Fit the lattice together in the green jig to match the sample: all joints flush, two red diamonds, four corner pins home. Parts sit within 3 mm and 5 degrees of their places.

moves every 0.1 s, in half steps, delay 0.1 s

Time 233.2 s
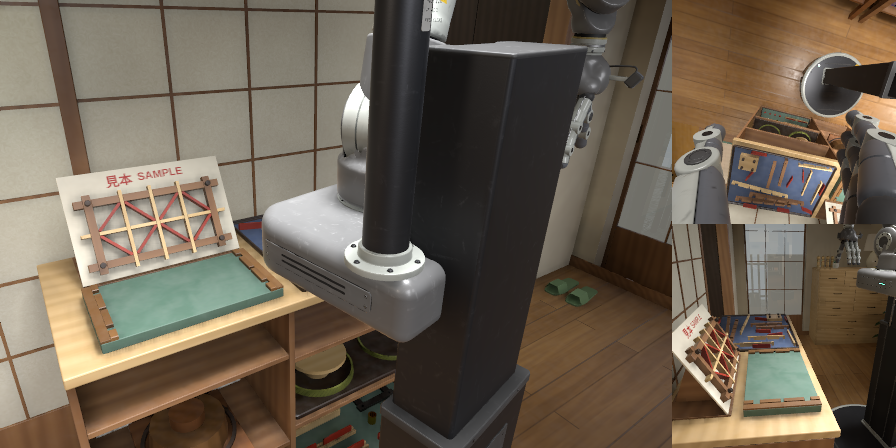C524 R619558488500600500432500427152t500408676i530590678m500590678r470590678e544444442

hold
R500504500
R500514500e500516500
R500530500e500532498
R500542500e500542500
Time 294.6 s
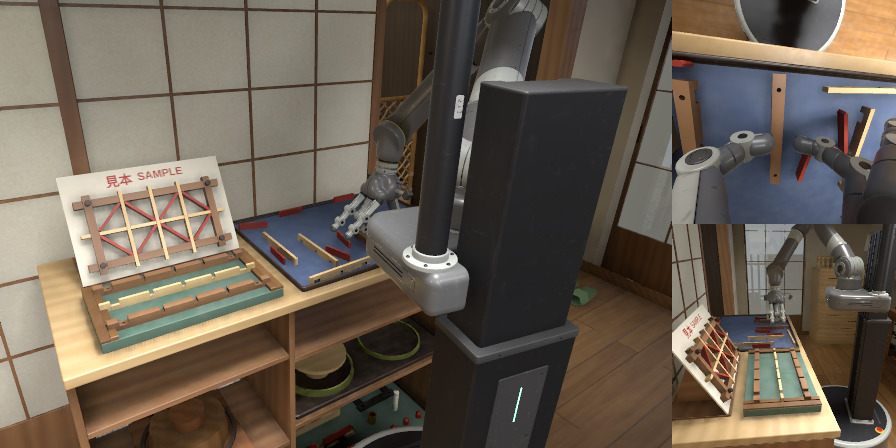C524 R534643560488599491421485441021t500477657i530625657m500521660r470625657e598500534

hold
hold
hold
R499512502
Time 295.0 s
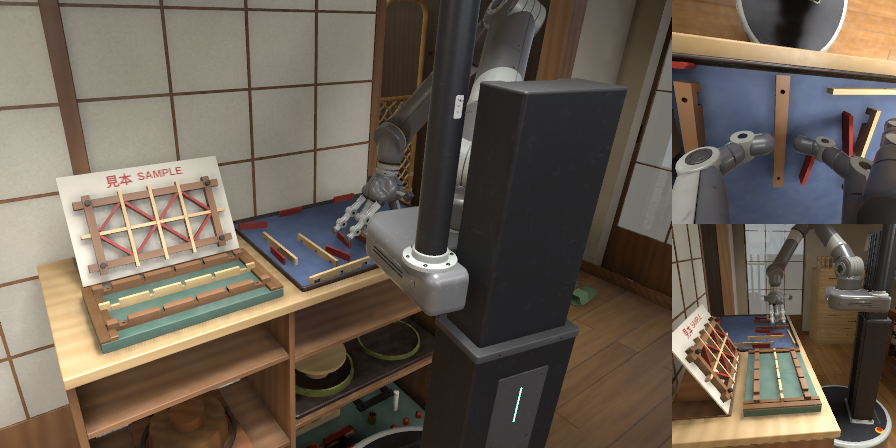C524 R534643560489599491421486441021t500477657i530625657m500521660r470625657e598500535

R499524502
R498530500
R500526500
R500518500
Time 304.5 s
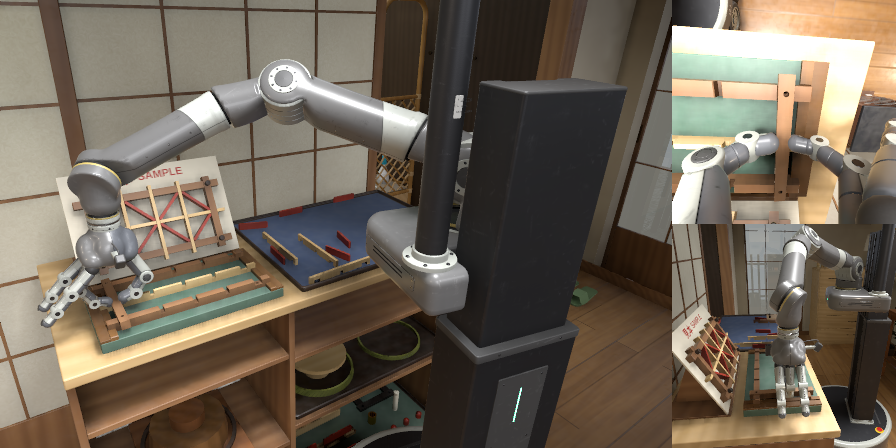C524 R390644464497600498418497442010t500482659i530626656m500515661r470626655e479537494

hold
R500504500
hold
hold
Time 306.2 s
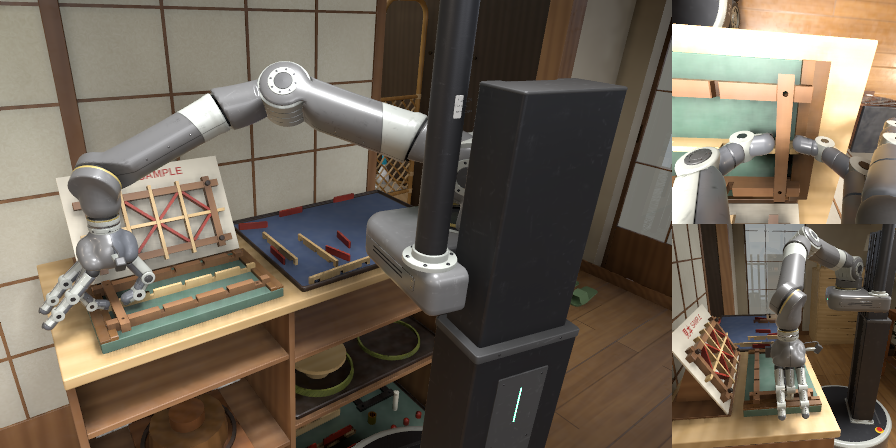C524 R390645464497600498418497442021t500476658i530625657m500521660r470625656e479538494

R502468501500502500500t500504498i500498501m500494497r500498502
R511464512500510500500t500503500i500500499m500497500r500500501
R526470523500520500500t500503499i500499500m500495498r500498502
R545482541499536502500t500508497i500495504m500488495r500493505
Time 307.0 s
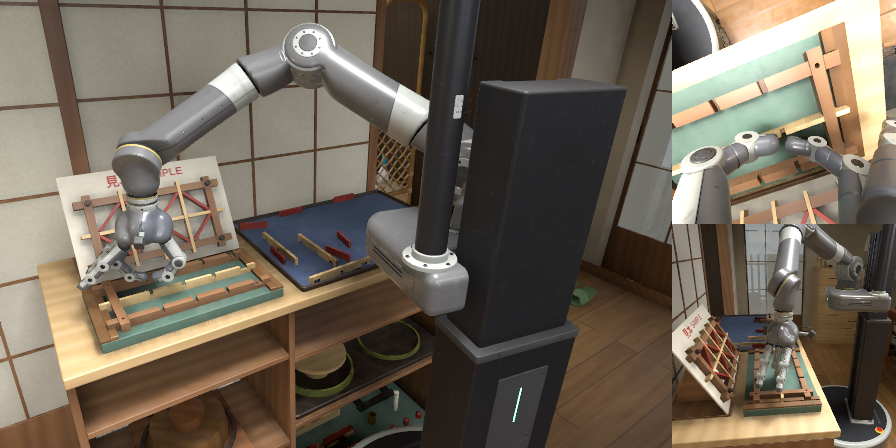C524 R406637479494600499401494488004t500483656i530623659m500510657r470622659e490521505

R591500579500582502500
R591500579500582500500i500501499
R589500581500582500500
R589498581500582500500
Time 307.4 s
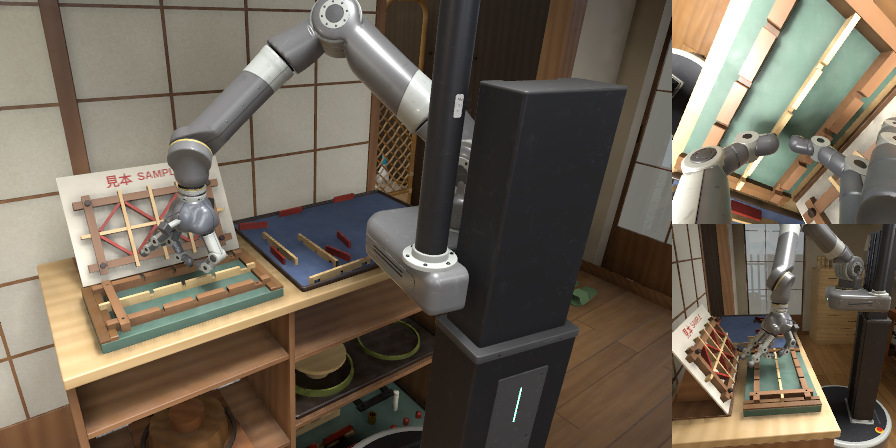C524 R424637495493600503410492542011t500482658i530624658m500516660r470625657e504506511

R589498581502582500500
R589500581502582500500i500502498
R587500580502582501500
R587500580504582499500e536474497
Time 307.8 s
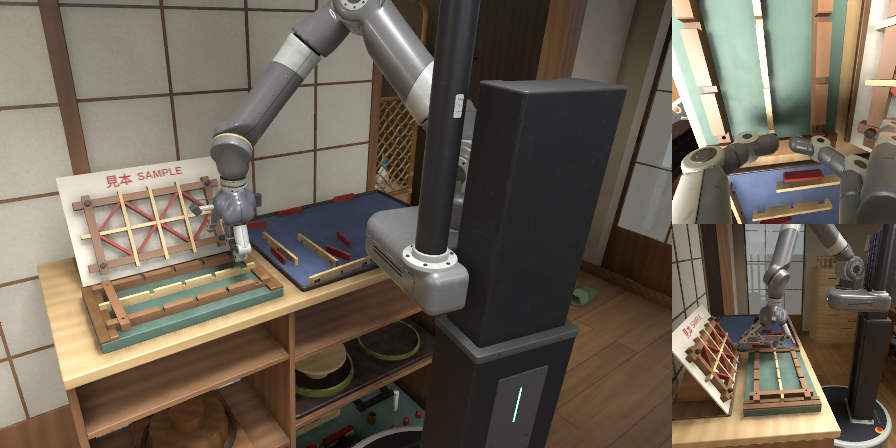C524 R447637515496600508460491591011t500482658i530623658m500516660r470625657e515496510

R587500580504582499500e533480502
R587500582504582499500
R589500581501580498500
R589500581501580498500
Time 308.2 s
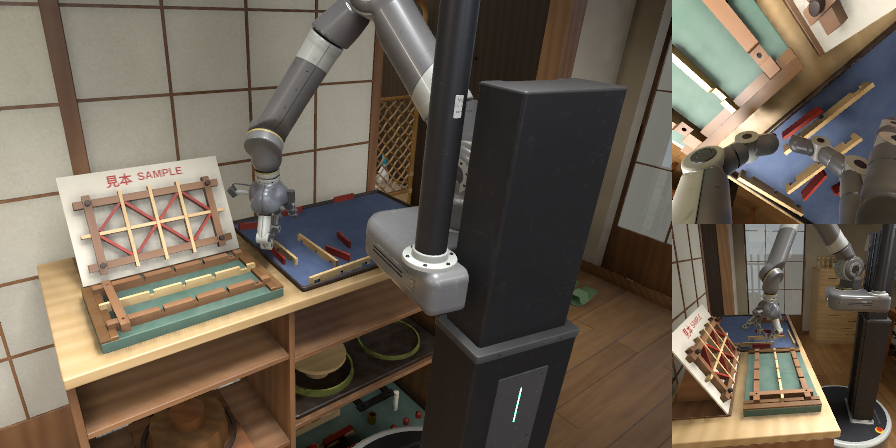C524 R464637531501599511515489598011t500482658i530623659m500516660r470625657e523491510

R585502578503578497500
R574510571503568497500
R563520559501554498500
R546526545501538498500
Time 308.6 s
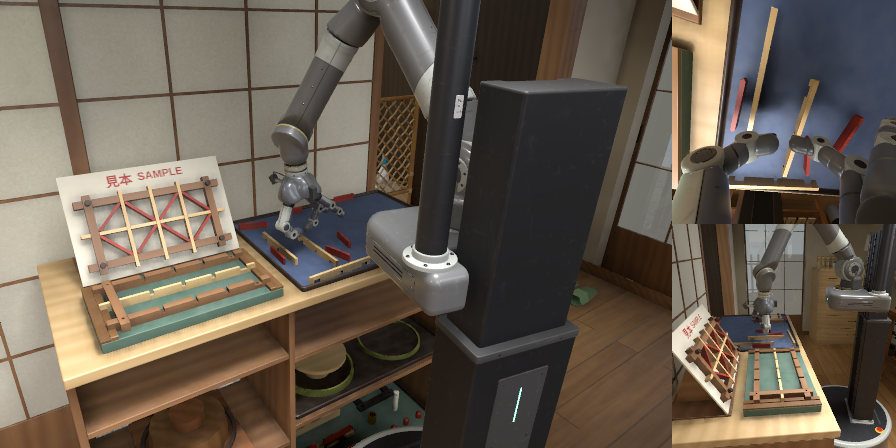C524 R484639549509599509571487570011t500482658i530623659m500516660r470625657e527489513

R527524526501522498500
R513514509502510500500
hold
hold
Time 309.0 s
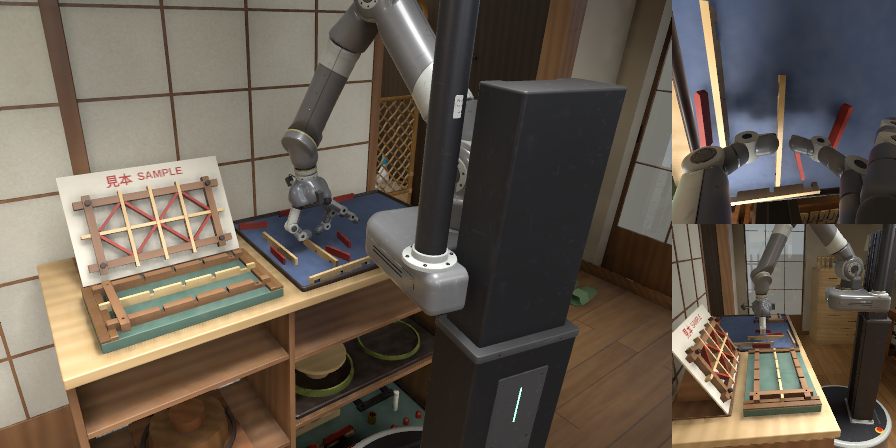C524 R490643554511599508581486557011t500482658i530623659m500516660r470625657e527492517

hold
hold
R500512500
R500524500
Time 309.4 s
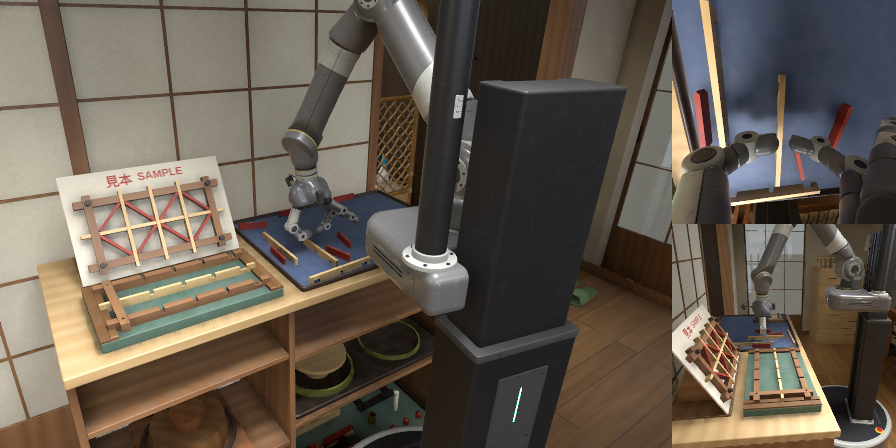C524 R490643554511599508580486558011t500482658i530623659m500516660r470625657e526492517

R500530500
R500528500
R502520500e493514512
R500510500
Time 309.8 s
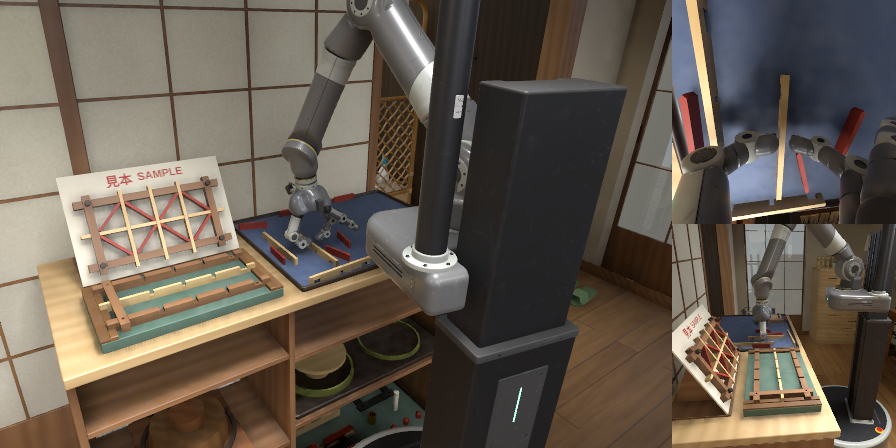C524 R490650554511599508580486558011t500482658i530623659m500516660r470625657e523496519

R500504500
hold
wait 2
Rt500505500i500502498m500495500
hold
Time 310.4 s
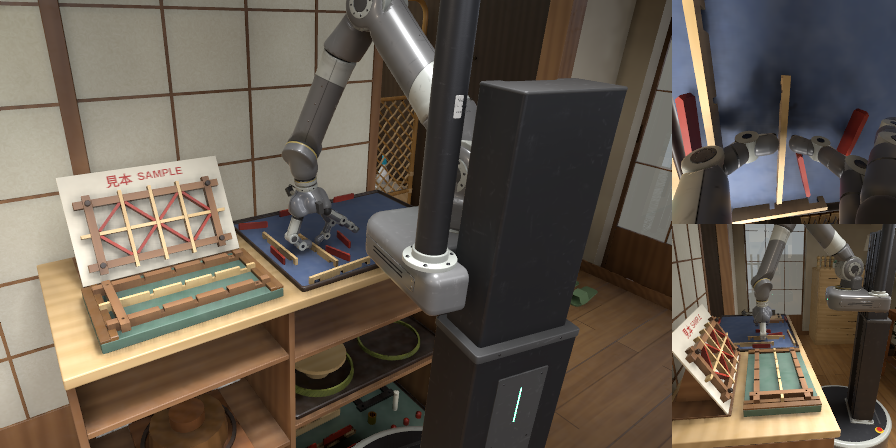C524 R490650554511599508580486558011t500482658i530623659m500516660r470625657e523496520

Rm500495500
Rt500504500m500495500
Rt500499500m500499500
Rt500501498i500501499m500495497r500497503
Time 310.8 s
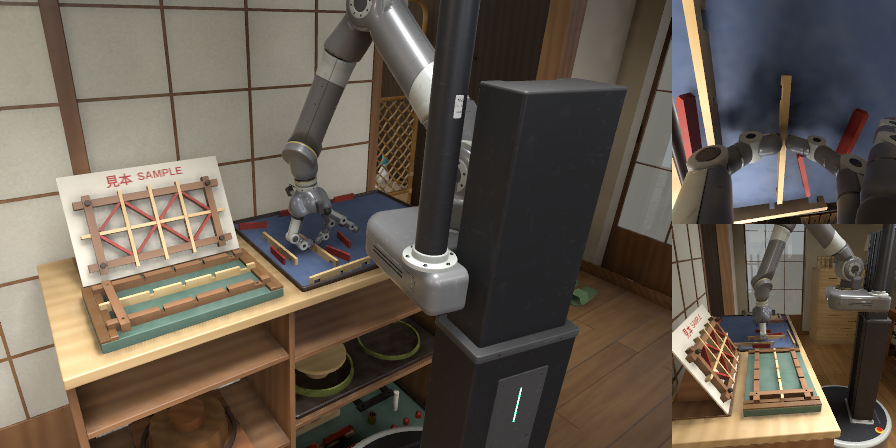C524 R490650554511599508580486558003t500486658i530622659m500512660r470625657e523496520

Ri500499500r500495504
Rt500504498m500495497r500495504
Ri500500499m500496499r500497503
Rr500497503
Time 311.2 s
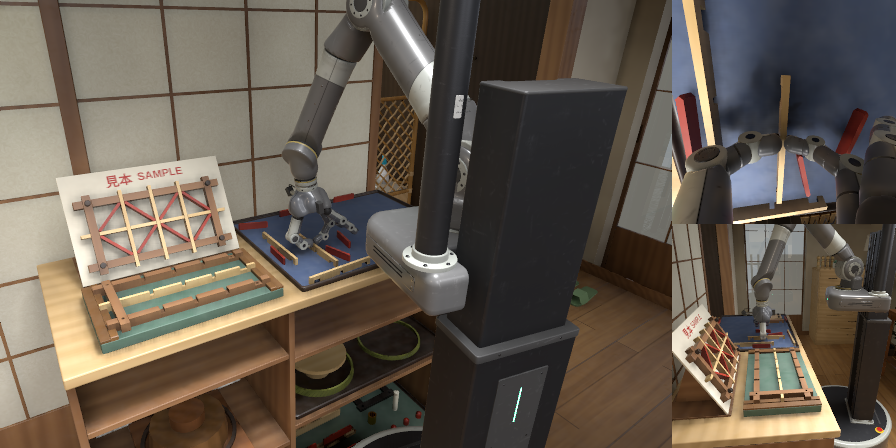C524 R490650554511599508580486558001t500485657i530619662m500510659r470621660e523496520

Ri500503497m500494498r500495504
R500494500t500504498i500503497m500494497r500498501
R500480500
R498456499t500506497i500504497m500492496r500497502
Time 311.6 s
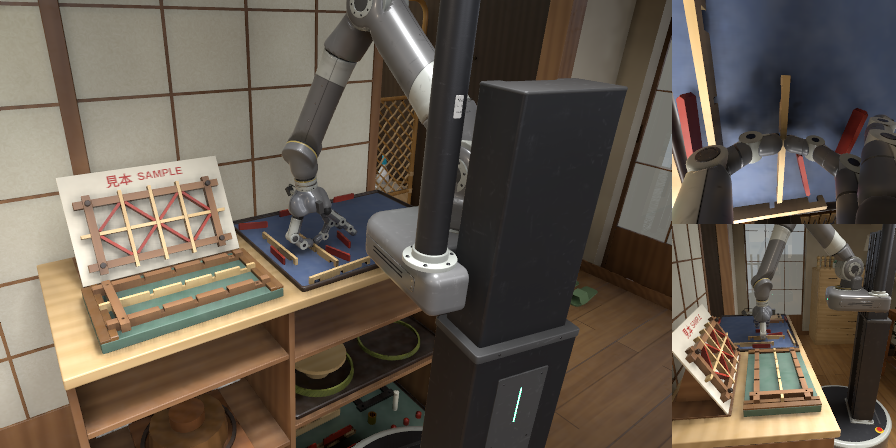C524 R490650554511599508580486558001t500486658i530614666m500510660r470616664e523496519

R492430494i500504497r500495504
R477426481t500507496m500491495r500494504
R457442465i500501499m500490495r500496503
R434466448t500508495m500489494r500497502
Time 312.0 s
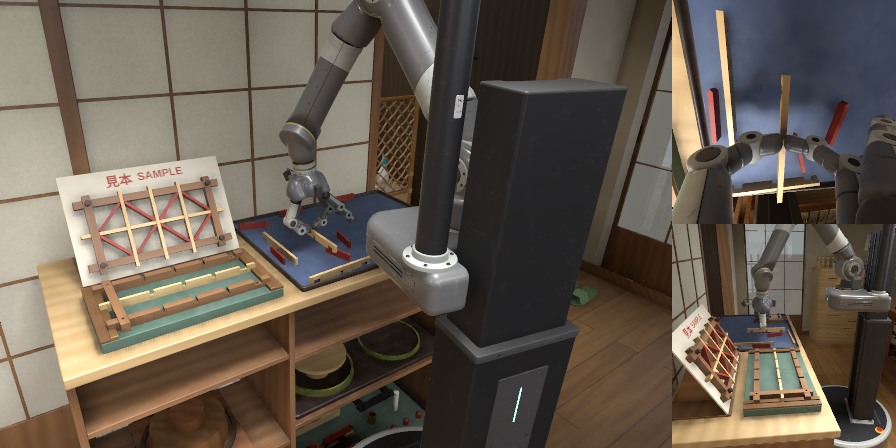C524 R488637552511599509580486558001t500486658i530615665m500510660r470613667e529489513

R416486434498500500500
R408496425t500509495i500501499m500487493r500497502e459516483
R405500422498502500500
R403502422499502502500t500510494m500486492r500496502
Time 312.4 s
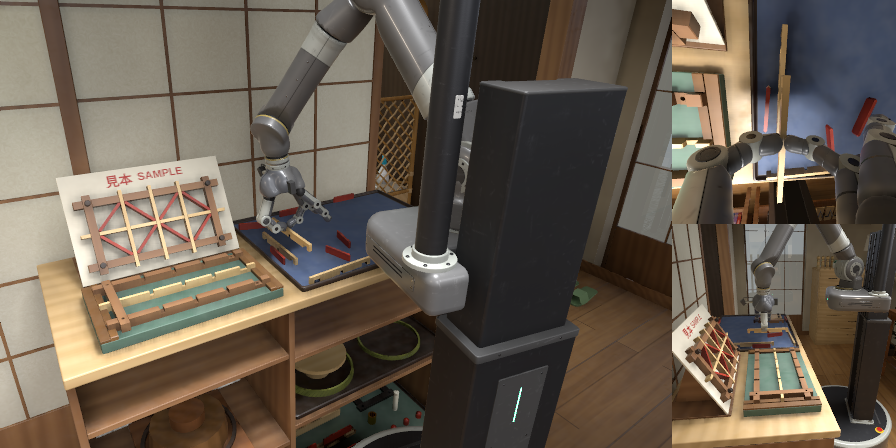C524 R470632539511599508580487558001t500486658i530612667m500510660r470610668e523489507

R401500421497500503500
R403500420497500503500t500511493i500503498m500485491r500497502
R403500422497500505500i500502498m500484490r500498501
R405500422e454532478
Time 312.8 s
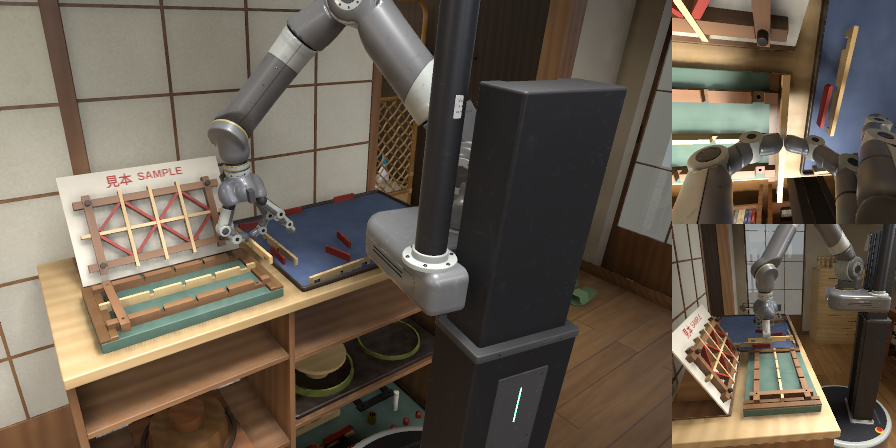C524 R448632521510599506581489557001t500486658i530611668m500510660r470606671e511495502

R405500422499500504500t500512492i500500499m500482489r500497501
R404500424i500495503r500497501
R403500422499500502500t500513491i500492505m500481488r500497502
R406500424497500503500i500492505
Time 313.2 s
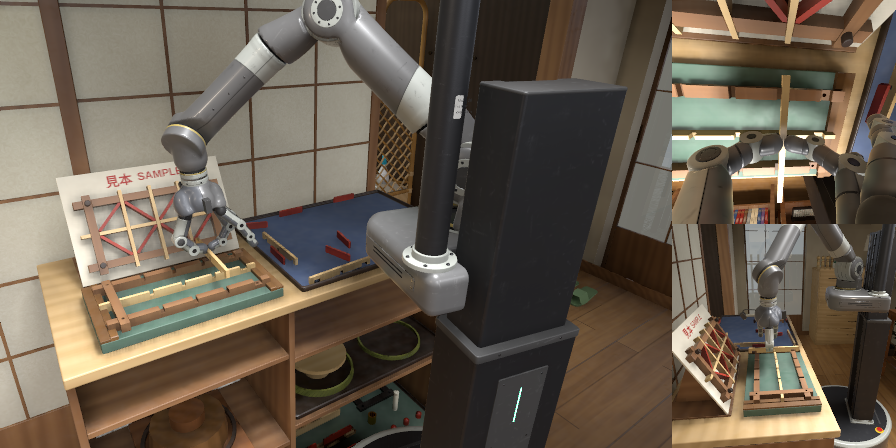C524 R430632506508600505582491557000t500486658i530611667m500510660r470603672e500503496

R408500425t500514491i500493504m500480487r500497502
R421508435499500504500
R438520449t500515490i500495502m500479486r500497501
R460528469e472542488
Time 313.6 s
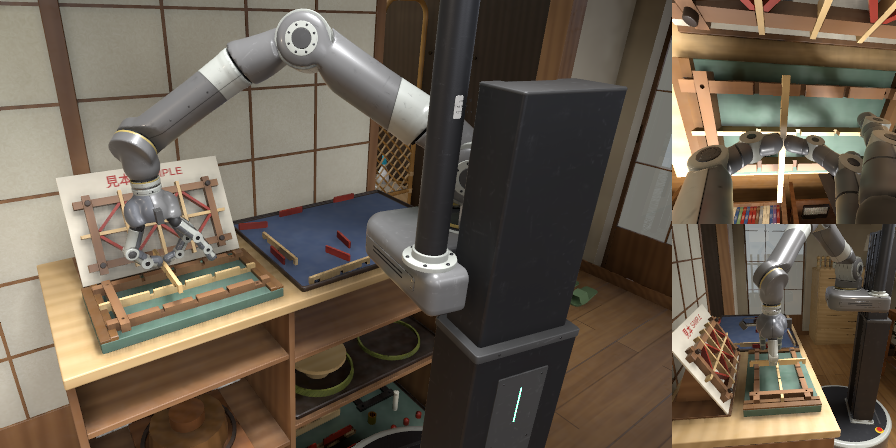C524 R409632489507600504582492557000t500486658i530602673m500510660r470600674e488515487

R480528486i500495502m500478485r500497501
R493520498
R500508500
hold
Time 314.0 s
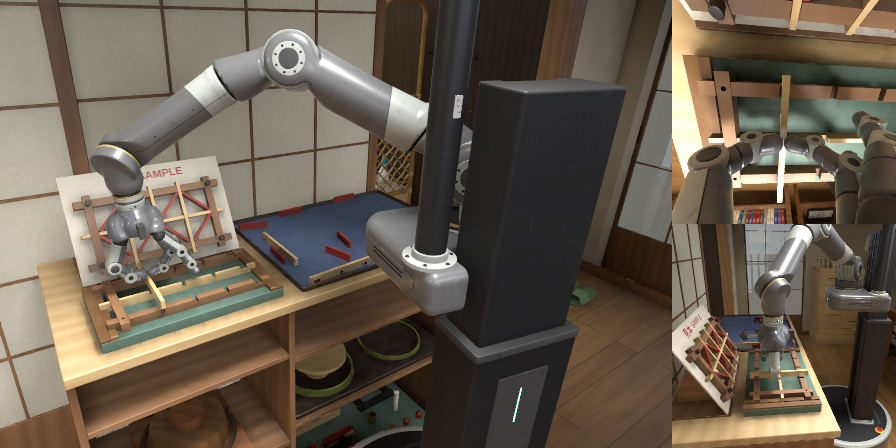C524 R401639483506600504582493557000t500486658i530596675m500510660r470596675e483522485

hold
hold
hold
Rt500515489i500512494r500512494
Ri500514492r500514492
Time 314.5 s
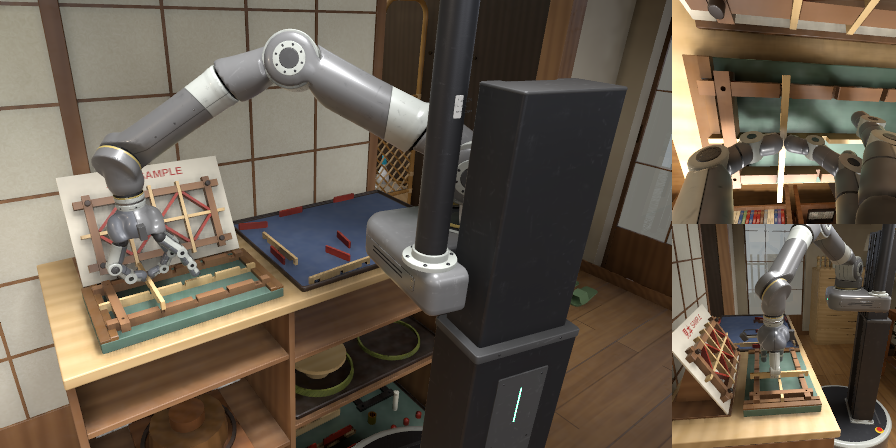C524 R401639483506600504582493557000t500486658i530596675m500510660r470596675e483522485

Ri500514492r500514492
Ri500513491r500513491
Ri500513491r500513491
Ri500511491r500511492
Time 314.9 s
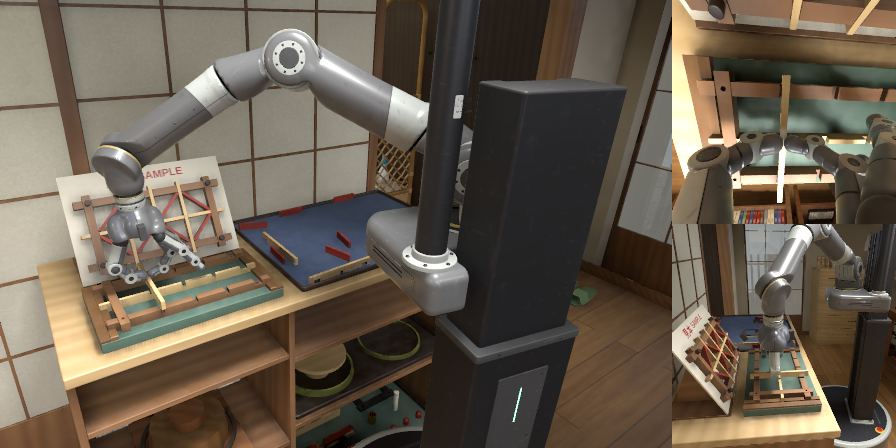C524 R401639483505600504582493557000t500486658i530612666m500510660r470612666e483522485

Ri500508493r500508494
Ri500506495r500506495
hold
hold
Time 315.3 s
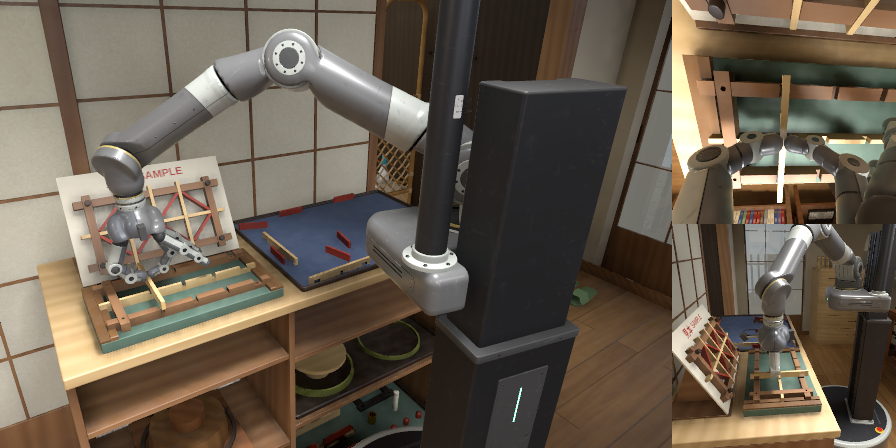C524 R401639483505600504582493557000t500486658i530623658m500510660r470624658e483522485

R500502500
R500506500499500502500
R500508500
R500508500
R500510498
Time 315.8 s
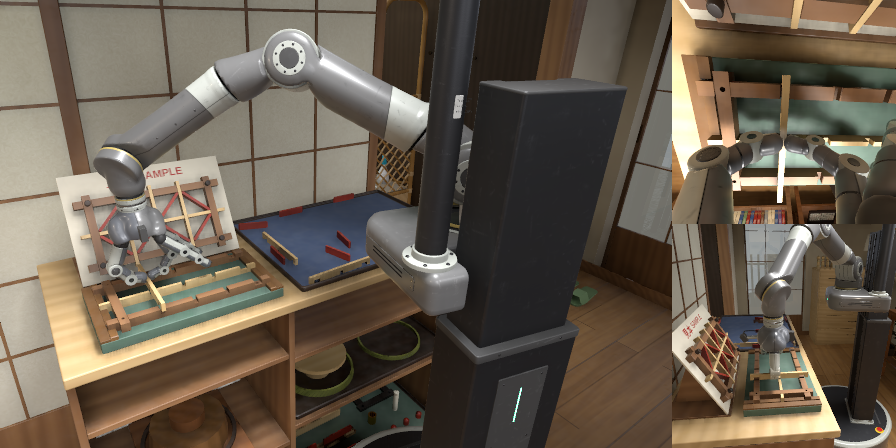C524 R401640483505600503582494557000t500486658i530626655m500510660r470626656e483522486

R500510500
R500508500
R500508500
R502510500
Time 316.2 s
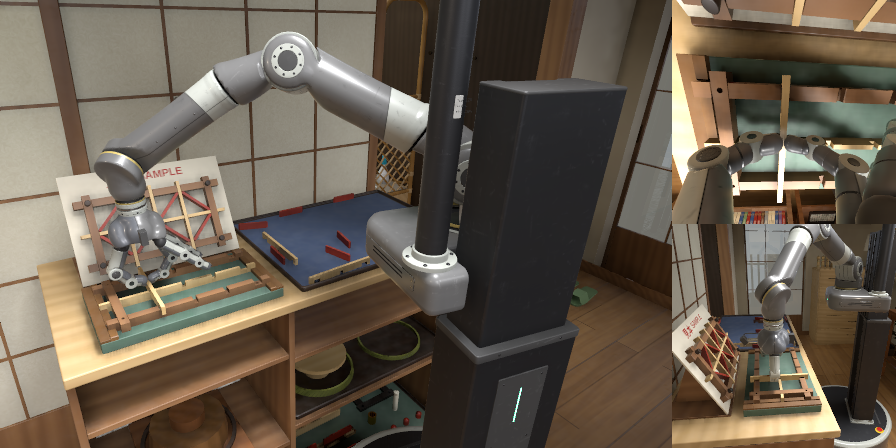C524 R401642483504600503582494557000t500486658i530626655m500510660r470626656e483523486

R502510500
R500510500
R500508500
R500506500500500502500
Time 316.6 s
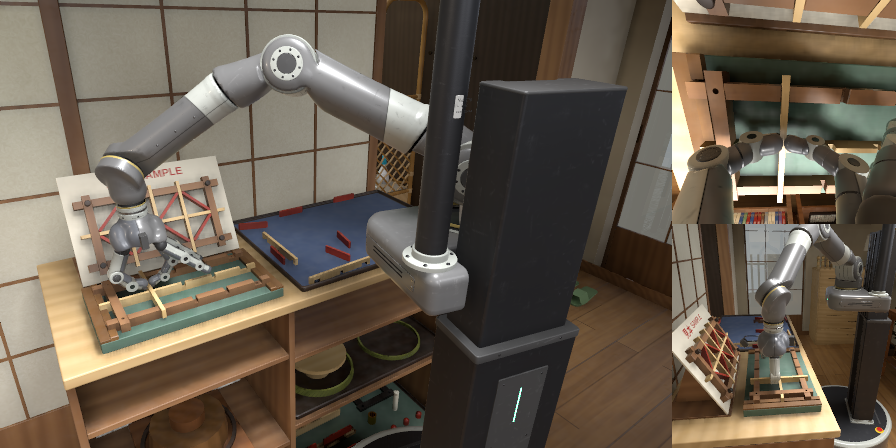C524 R401644483505600503582494557000t500486658i530626655m500510660r470626656e482524486

hold
hold
hold
Rt500508495m500488493
Rt500499500m500499500
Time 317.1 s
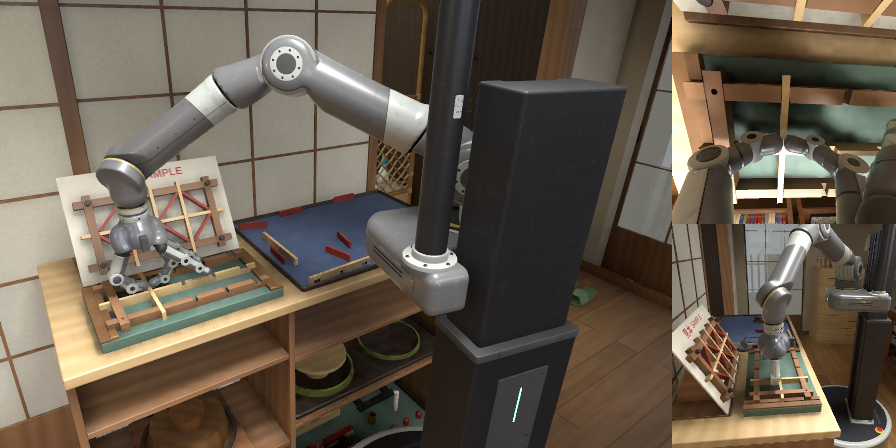C524 R401645483504600503582495557001t500486658i530626655m500510660r470626656e482524486

Rt500498500m500501500
Rt500497500m500503500
Rt500496500m500505500
Rt500495500m500506500
Rt500497500i500499501r500499501
Rm500502500
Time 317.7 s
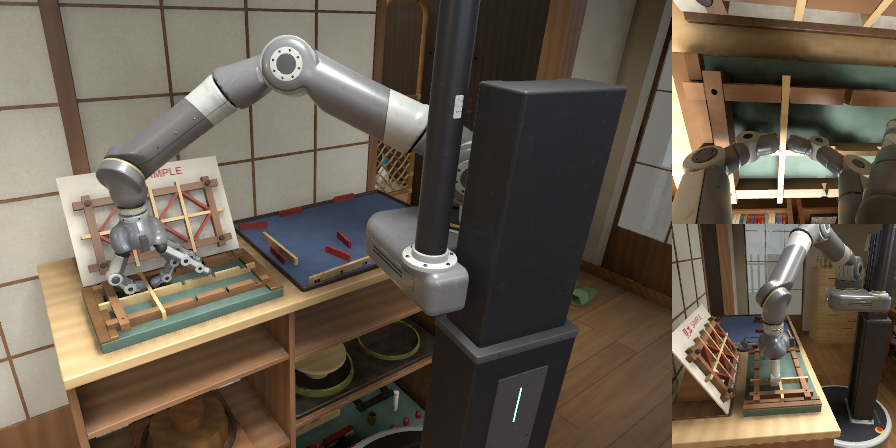C524 R401645483504600503582495557010t500482658i530626655m500515660r470626656e482524486

hold
Ri500499501
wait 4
R502484500
R504470501
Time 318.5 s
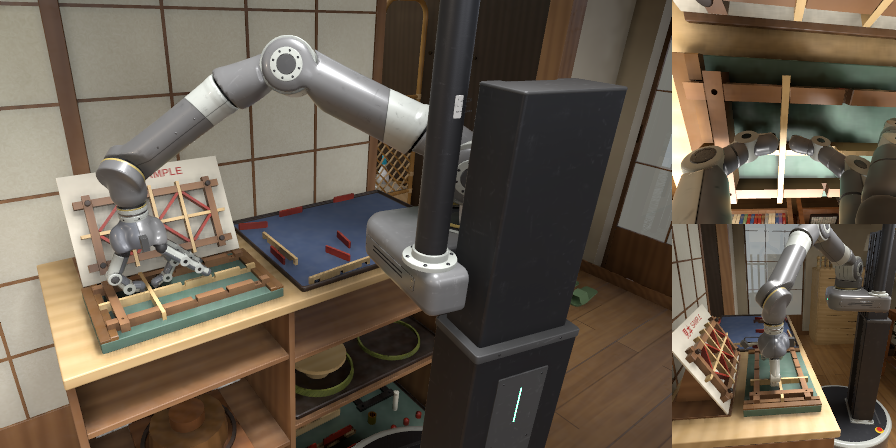C524 R401645483504600503582495557012t500481658i530625657m500516660r470625657e482524486

R516464506500494500500
R534468512500488498500
R558478521500480500500
R583492529500472500500
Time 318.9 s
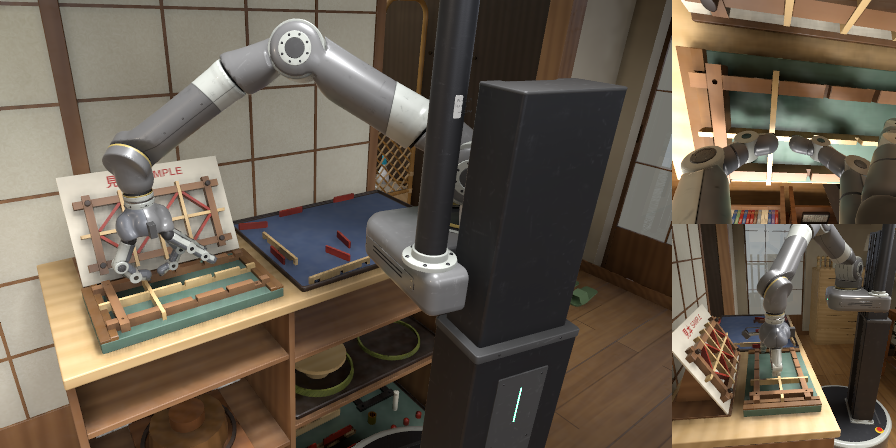C524 R406638485503600504578495562012t500481658i530625657m500516660r470625657e486518487

R601498537500462498500e555438542
R613500541498452499500e563440547
R617500542498446499500e567442541
R619498541500442498500e569448539
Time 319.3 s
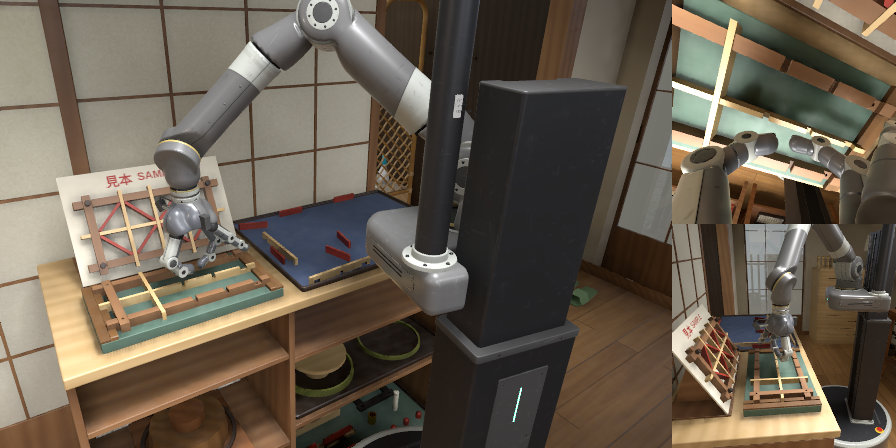C524 R429637493502600504554496584012t500481658i530625657m500516660r470625657e499503495

R617498540500442498500
R617500542500442498500
R615500542500442498500
R615500542500440498500
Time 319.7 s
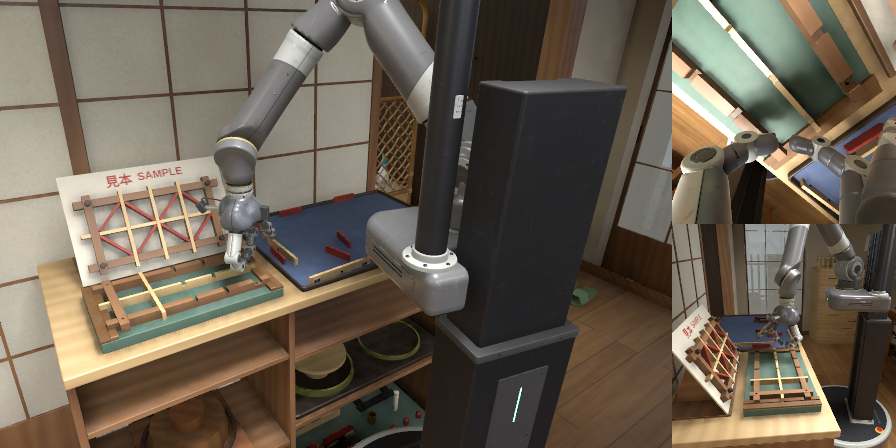C524 R455637502500600505511495599012t500481658i530625657m500516660r470625657e515492502

R617500542500440498500
R617500542500442498500e577474529
R615500542500448498500e576476527
R613502543500454498500e572480518
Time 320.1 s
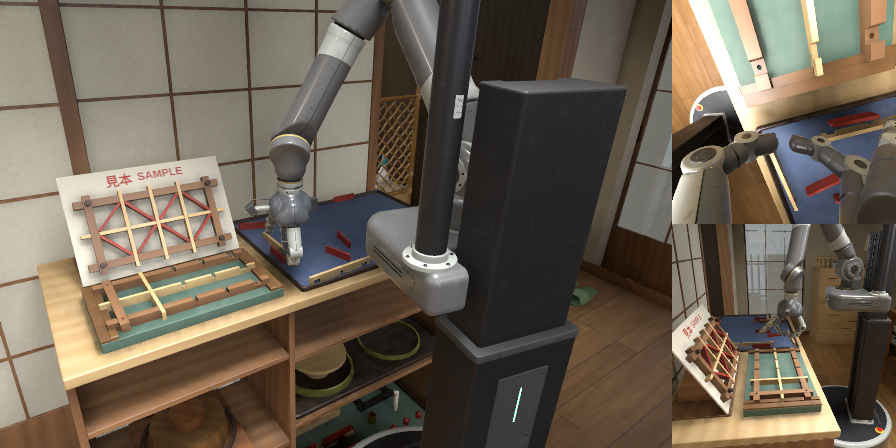C524 R481637511498600504466495594012t500481658i530625657m500516660r470625657e531484507

R603512537500460498500e555488516
R587522530500470498500e535498516
R561526522500480498500e512504518
R536524512500488498500e497508515
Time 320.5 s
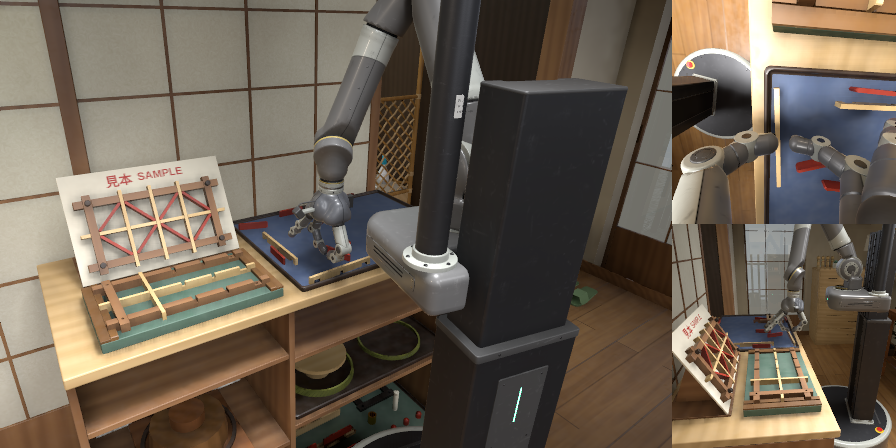C524 R502640519497600503441496581012t500481658i530625657m500516660r470625657e544481511

R516514506500496498500e494506508
hold
hold
hold
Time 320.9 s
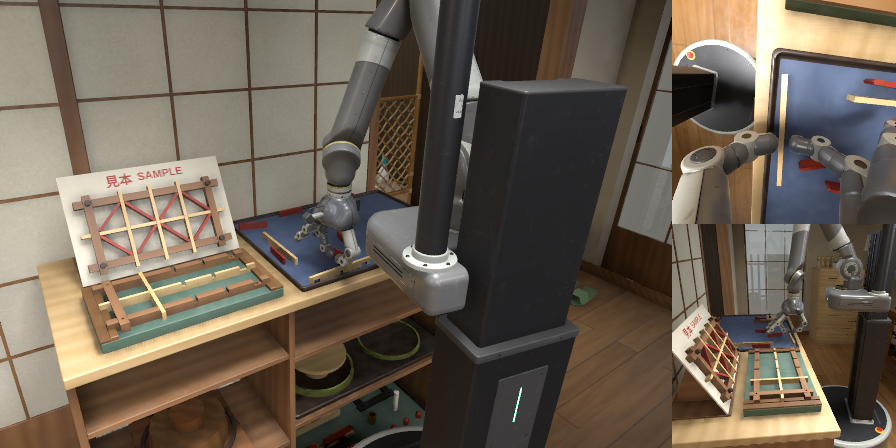C524 R505643520497600502438496578012t500481658i530625657m500516660r470625657e544482513

hold
R500512500
R500524500
R500530498
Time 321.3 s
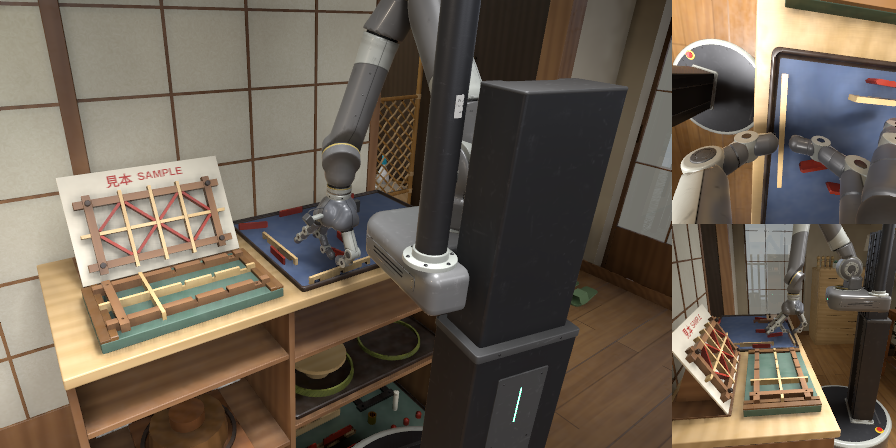C524 R505645520498600503438497579012t500481658i530625657m500516660r470625657e543483513

R500526500
R500518500
R500512500
hold
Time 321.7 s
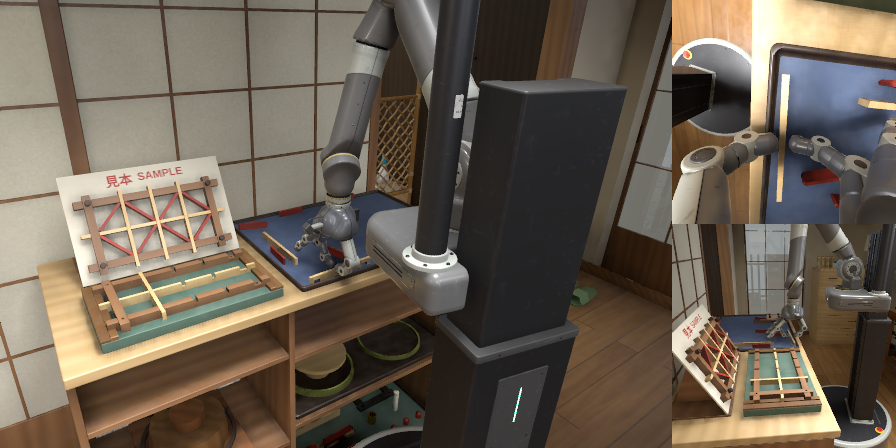C524 R505650520498600502438497578012t500481658i530625657m500516660r470625657e536486515

hold
hold
hold
Rt500505500m500496500
Rm500495500
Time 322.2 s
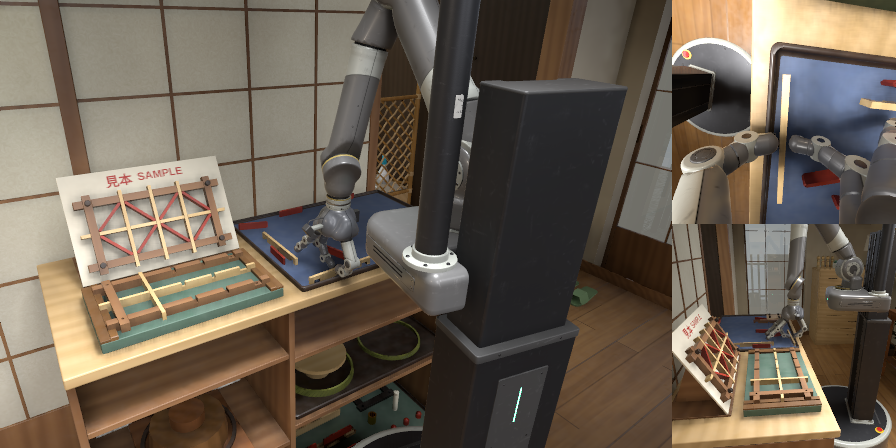C524 R505650520498600503438497579012t500481658i530625657m500516660r470625657e534487514

Rt500505500m500495500
Rt500505500m500495500
Rt500501500m500495500
Rt500502498i500499501m500495497r500498501
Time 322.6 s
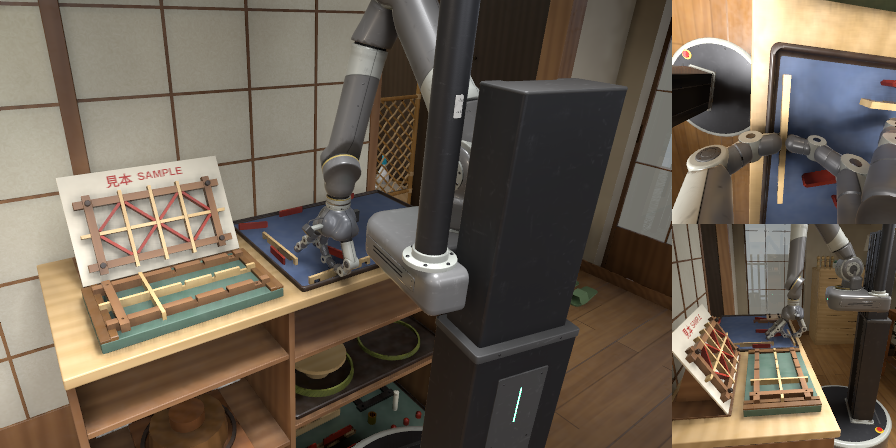C524 R505650520498600503438497579003t500485659i530625657m500512660r470625657e535486514

Ri500497502r500497503
Rt500504497i500496503m500494496r500496503
Ri500497502m500495498r500495504
Ri500496504
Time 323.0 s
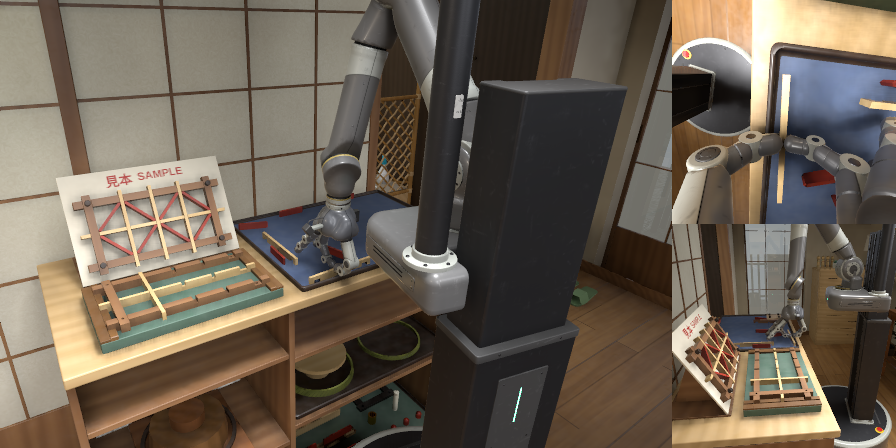C524 R505650520498600503438497579001t500486658i530621660m500510660r470622659e535486514

Rt500504498i500495504m500494498r500496503
R500500500
R500488500t500505498i500499501m500493497r500496503
R498472500t500506497m500492496r500496503
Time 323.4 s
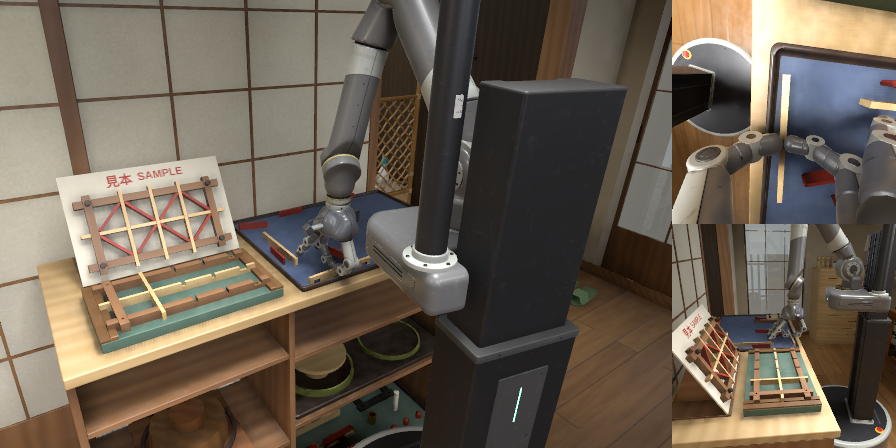C524 R505650520498600503438496579001t500486658i530614666m500510660r470617663e535486514

R496448499500498500500
R489430496500494500500t500507496i500502499m500490494r500497502
R470434487500486500500m500489494r500497502
R447448478498478499500
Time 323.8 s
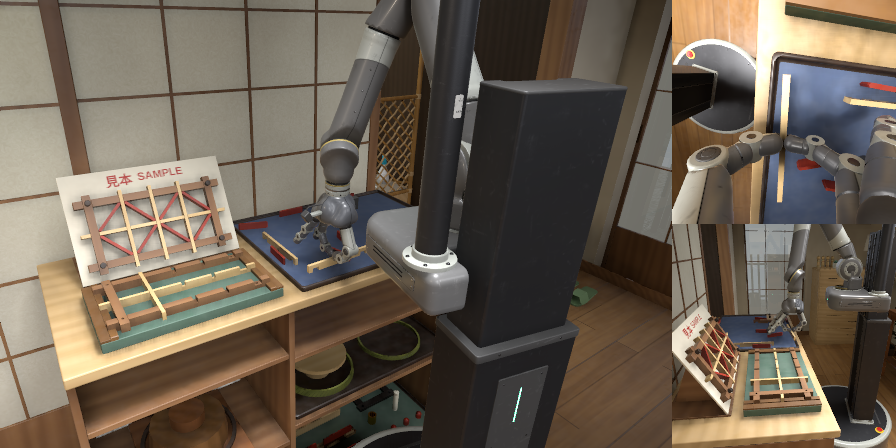C524 R504640519498600503437496577001t500486658i530617663m500510660r470613666e546481511

R420472468498468499500t500508495i500497502m500488493r500497502
R402490462500456500500i500495503m500487492r500497502
R395500455500446500500t500509495i500494504m500486492r500496502e447534535
R392500454498440500500i500494504m500486491r500497502
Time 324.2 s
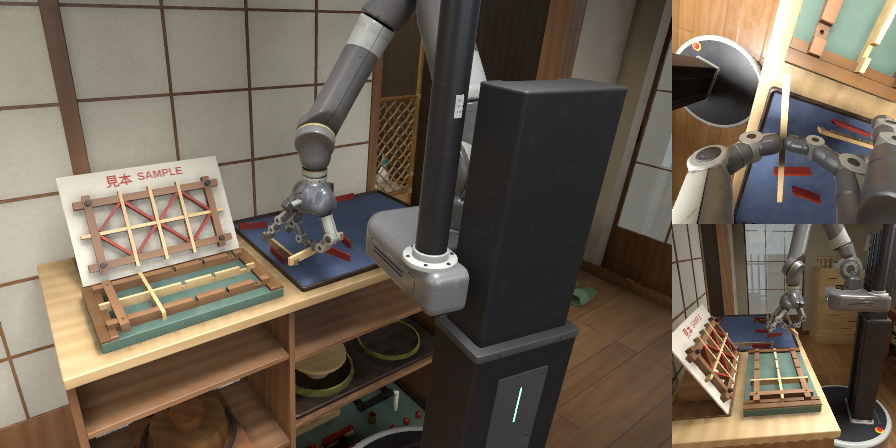C524 R488632513497600503420496559001t500486658i530614666m500510660r470610668e544481510

R393500456498438500500t500510494i500494504m500485491r500497502
R390500454500438502500
R390500454500438502500t500511494i500495503m500483490r500497502
R391498456500438502500
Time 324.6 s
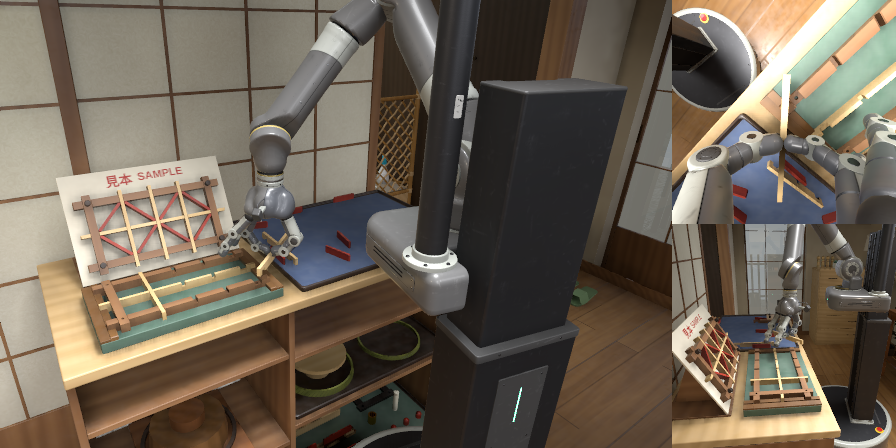C524 R464632503497600501401497516000t500486658i530607670m500510660r470606670e531490518

R393498456500438502500t500511493i500496502m500482488r500497502
R393500456500440502500e430560507
R395502457500448502500t500512492i500497501m500480487r500497501
R404504461500456502500
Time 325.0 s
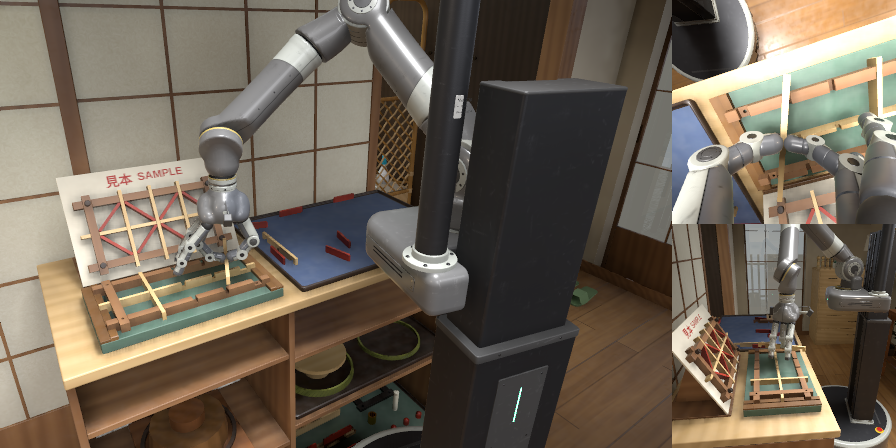C524 R442632494497600499403497474000t500487659i530603672m500510661r470604672e515503520

R425514469500466502500t500513491i500497501m500479485r500497501
R447526476500478502500
R471528489500488502500t500514491i500497502m500478485r500497502
R489522496t500514490m500477484r500497502
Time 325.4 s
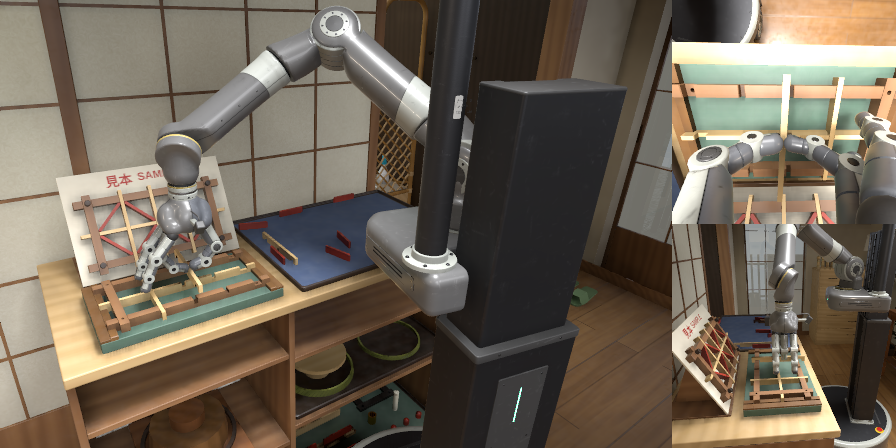C524 R422636486498600498417497445000t500487659i530599673m500510661r470600673e502514517

R498512500t500515490i500497502r500497502
R502504500499500502500
Ri500498501r500497501
hold
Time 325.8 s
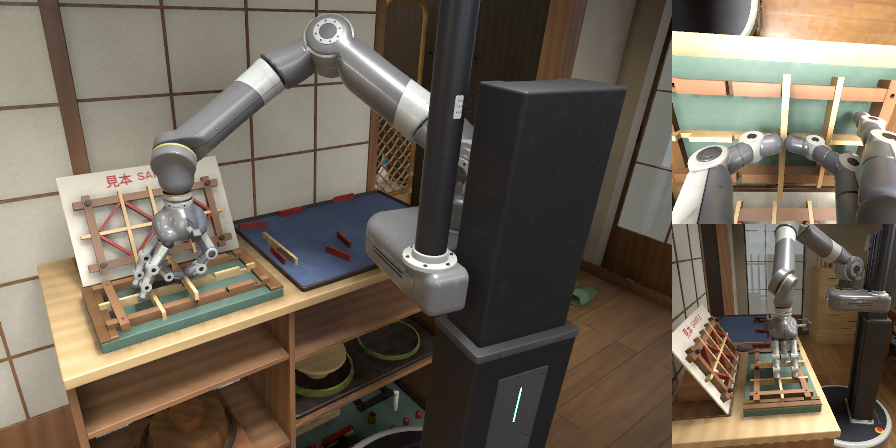C524 R420639485497600498418497443000t500487659i530597675m500510661r470597676e500517517

hold
hold
Ri500514492m500476483r500513493
Rr500514493
Ri500514492r500514492
